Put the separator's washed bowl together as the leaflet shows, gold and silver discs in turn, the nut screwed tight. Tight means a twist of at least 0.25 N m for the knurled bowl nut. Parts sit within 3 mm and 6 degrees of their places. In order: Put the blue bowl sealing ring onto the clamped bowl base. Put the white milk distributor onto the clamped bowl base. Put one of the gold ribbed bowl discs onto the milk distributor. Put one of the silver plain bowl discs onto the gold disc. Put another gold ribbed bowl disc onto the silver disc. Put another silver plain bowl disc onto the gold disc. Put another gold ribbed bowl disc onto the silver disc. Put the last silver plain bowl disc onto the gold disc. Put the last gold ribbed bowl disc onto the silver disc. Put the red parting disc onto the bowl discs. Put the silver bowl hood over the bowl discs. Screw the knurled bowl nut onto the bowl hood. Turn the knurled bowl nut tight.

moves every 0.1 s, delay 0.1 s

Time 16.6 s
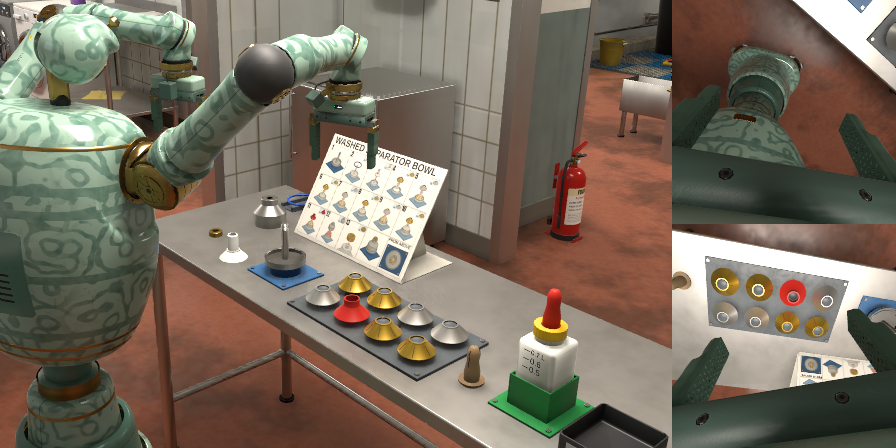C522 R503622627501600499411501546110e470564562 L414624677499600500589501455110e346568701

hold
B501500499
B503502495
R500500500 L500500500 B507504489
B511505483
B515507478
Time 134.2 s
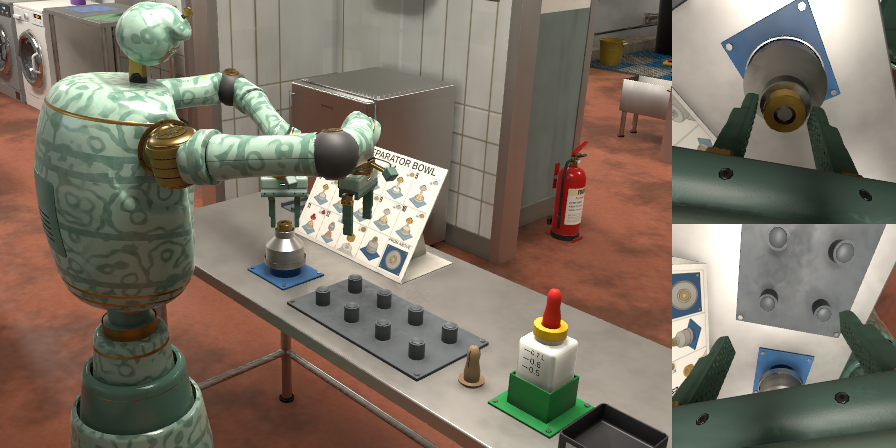C522 R513673670500600500457500410097e498608600 L468689708500600501401500489047e431615766

L499499500499449500500
L499499499500448500500
L500499499500448500500
L500500499500448500500
L499500500500448499500
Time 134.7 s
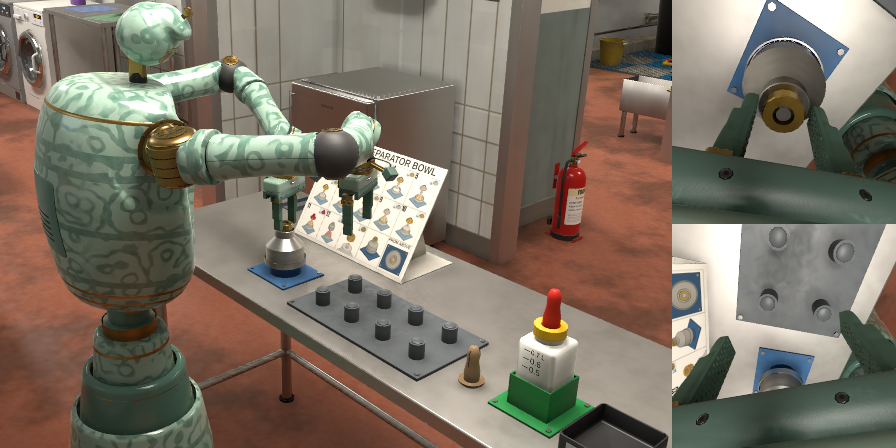C522 R513673670500600500457500410097e498608600 L468689708500600501454501411047e432606763

L499500500500448499500
L499499500499448500500
L499499499499448500500
L500499500499448500500
L500500500499454500483
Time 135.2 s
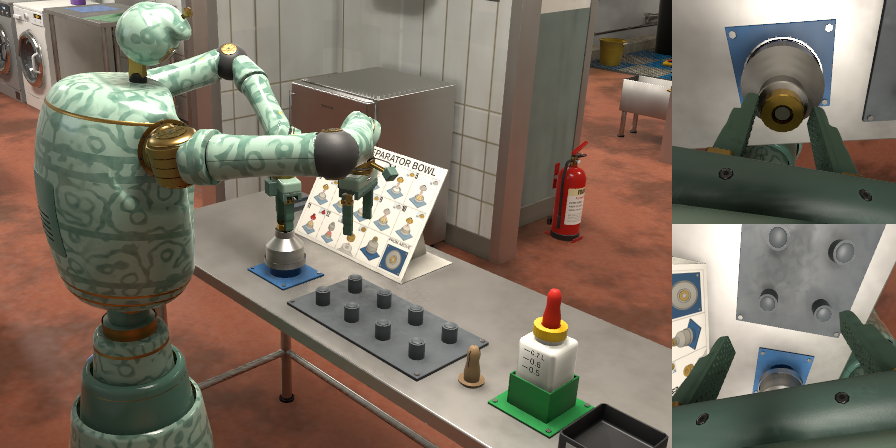C522 R513673670500600500457500410097e498608600 L468689708500600501548501413047e433597758

L500499500500472500500
L500499498
hold
L500499498500505500500
L500499499500524500490
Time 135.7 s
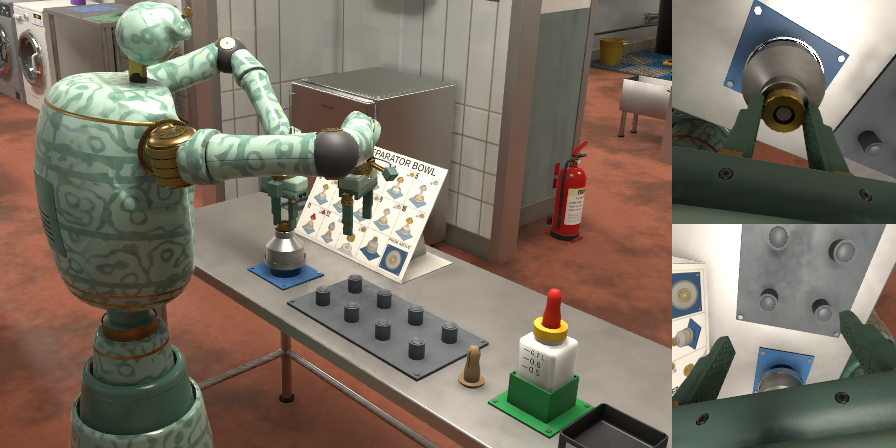C522 R513673670500600500457500410097e498608600 L468689708500600501581501442037e433592755

L500499499500543500500
L500499499500551500500
L500499499500553500500
L500499499500553500500
L500499500501553500500
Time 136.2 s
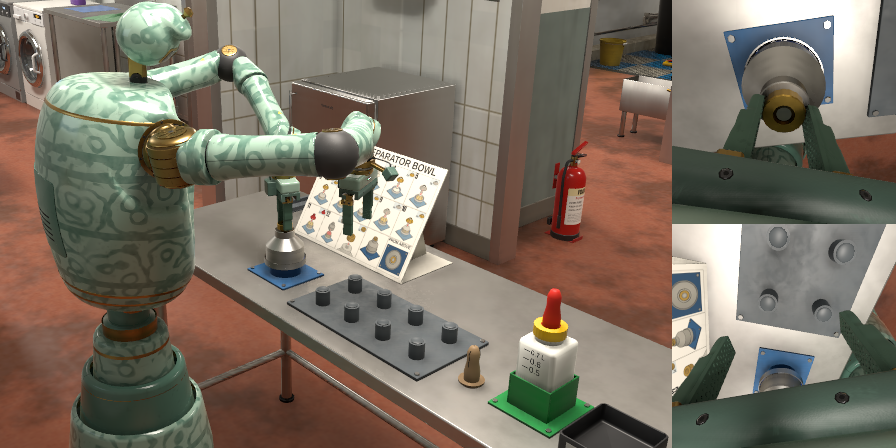C522 R513673670500600500457500410097e498608600 L468689708500600501524501403037e432600760

L500499500501553500500
L500499500501552500500
L500499500501551500500
L500499500501551500500
L500499501501552500500
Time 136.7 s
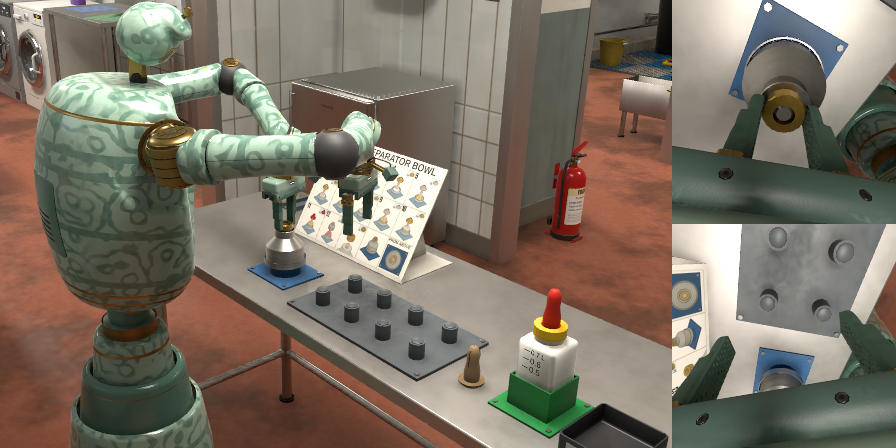C522 R513673670500600500457500410097e498608600 L468689708500600500433500426037e432609765

L500499501501552500500
L500499501501552500500
L500499501501552500500
L500499501500551500500
L500499501500551500500
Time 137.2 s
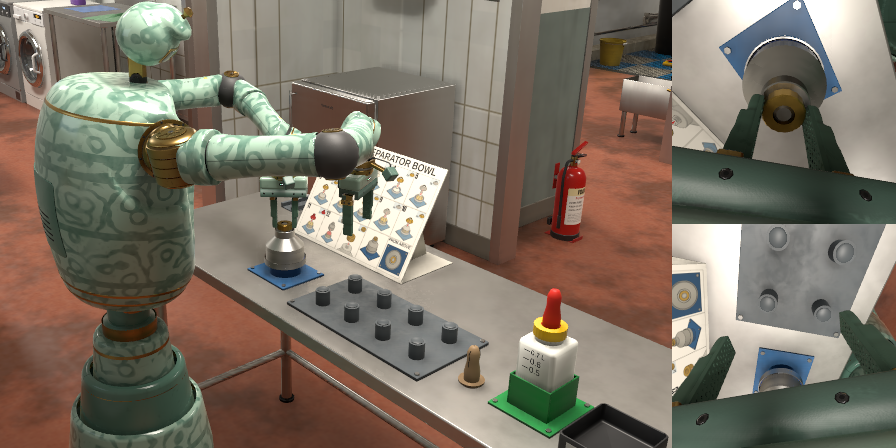C522 R513673670500600500457500410097e498608600 L468689707500600501401500514037e431618767

L500499502501551500500
L500499502501552500500
L500499501501552500500
L500499501501551500500
L500499502501551500500
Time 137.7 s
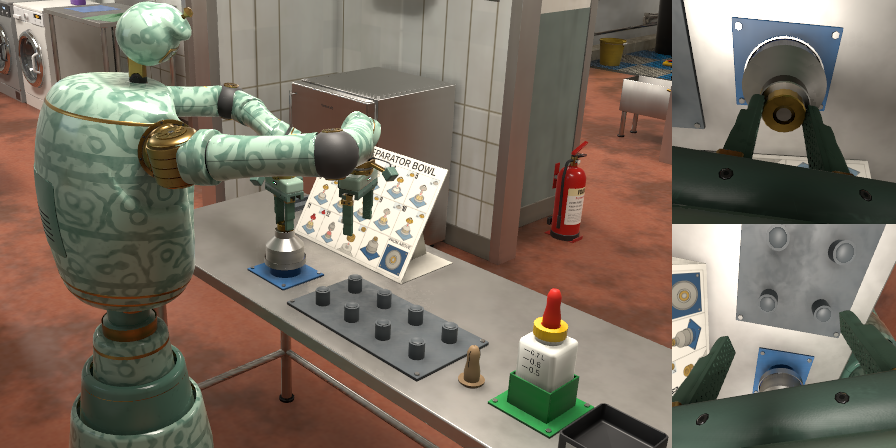C522 R513673670500600500457500410097e498608600 L468689707500600500456500590037e430626768

L500499502501551500500
L500499502501552500500
L500499501501552500500
L500499501501551500500
L499499501501547500500
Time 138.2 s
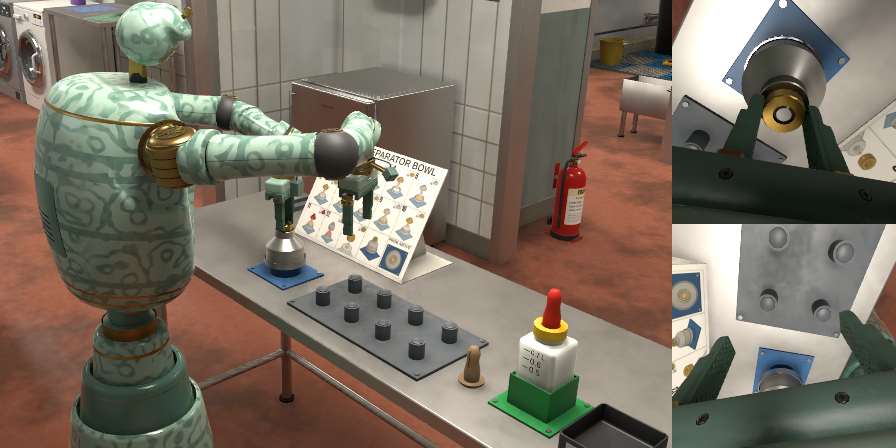C522 R513673670500600500457500410097e498608600 L468689707500600500549500587037e428633768

L499499501501528500500
L499499501501509500500
hold
hold
L499499501501500500510
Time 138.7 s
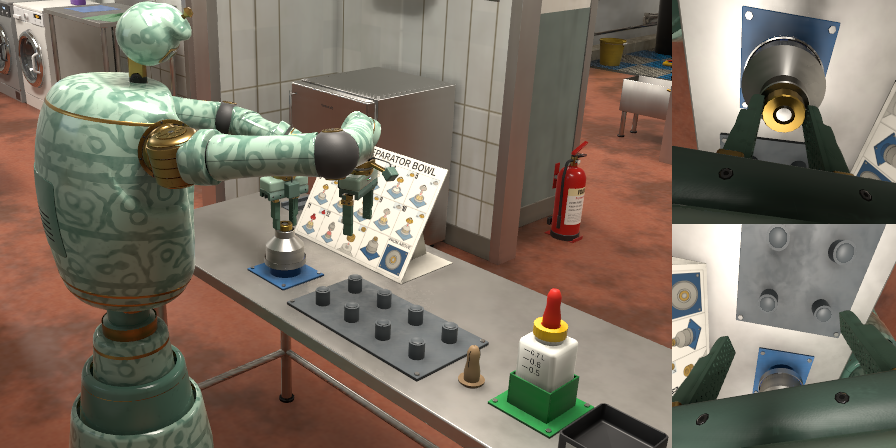C522 R513673670500600500457500410097e498608600 L468689707500600500582500558037e428637768

hold
hold
hold
L500500499500495500500
L500500500500475499500
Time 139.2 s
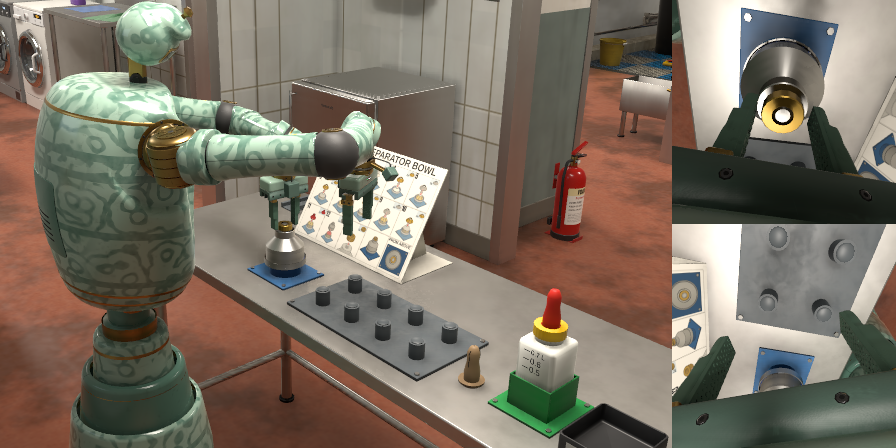C522 R513673670500600500457500410097e498608600 L468689708500600501581500558047e428636768

L499499500500456499500
L499499500500449500500
L500499499499448500500
L500499499499447499500
L499499500500448499500
